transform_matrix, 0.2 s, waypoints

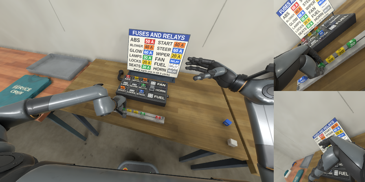R 470 -195 339, 8 99 -10, 100 -8 -5, 96, tips 17 -13 122, 29 106 123, 6 107 125, -18 107 121. L 442 122 35, 5 -1 -100, -98 21 -5, 13, tips 17 -30 123, 25 -60 125, 6 -60 125, -13 -40 66. Base. Camera 127 6 582, 65 5 -76, 8 -100 0
right matrix: 0.059 0.995 0.076 0.470 0.098 -0.082 0.992 -0.195 0.993 -0.051 -0.102 0.339; gripper: 0.096; thumb: 0.017 -0.013 0.122; index: 0.029 0.106 0.123; middle: 0.006 0.107 0.125; ring: -0.018 0.107 0.121
left matrix: -0.211 -0.977 0.046 0.442 -0.978 0.210 -0.014 0.122 0.004 -0.047 -0.999 0.035; gripper: 0.013; thumb: 0.017 -0.030 0.123; index: 0.025 -0.060 0.125; middle: 0.006 -0.060 0.125; ring: -0.013 -0.040 0.066
base: 0.000 0.000 0.000

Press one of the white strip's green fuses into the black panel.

right matrix: 0.059 0.995 0.076 0.470 0.097 -0.082 0.992 -0.195 0.994 -0.051 -0.102 0.339
left matrix: -0.210 -0.977 0.047 0.442 -0.978 0.209 -0.016 0.122 0.005 -0.050 -0.999 0.035; gripper: 0.005; thumb: 0.017 -0.034 0.124; index: 0.024 -0.053 0.125; middle: 0.006 -0.055 0.125
